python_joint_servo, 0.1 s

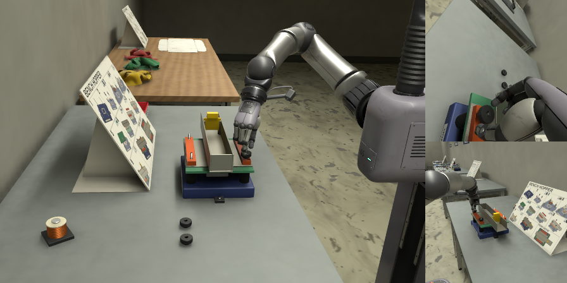R joints 141 50 51 123 -61 -41 -2, 416 -40 122, 0 -1 -100, 50 86 -1, 20, tips 13 17 104, 13 62 105, 5 37 60, -8 34 53. Torso joints 634. Base. Camera 612 885 522, -11 -92 -38, -99 10 4
arm.servo_j([2.469, 0.877, 0.884, 2.148, -1.070, -0.719, -0.027])
arm.gripper.move(0.020)
arm.move_thumb(0.013, 0.017, 0.104)
arm.move_index(0.013, 0.062, 0.105)
arm.move_middle(0.005, 0.037, 0.060)
arm.move_ring(-0.008, 0.034, 0.053)
torso.move(0.634)
base.move(0.000, 0.000, 0.000)

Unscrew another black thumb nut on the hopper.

arm.servo_j([2.754, 0.661, 0.650, 2.283, -1.393, -0.587, 0.850])
arm.move_thumb(0.013, 0.016, 0.104)
arm.move_index(0.013, 0.061, 0.105)
arm.move_middle(0.006, 0.037, 0.062)
arm.move_ring(-0.008, 0.033, 0.056)
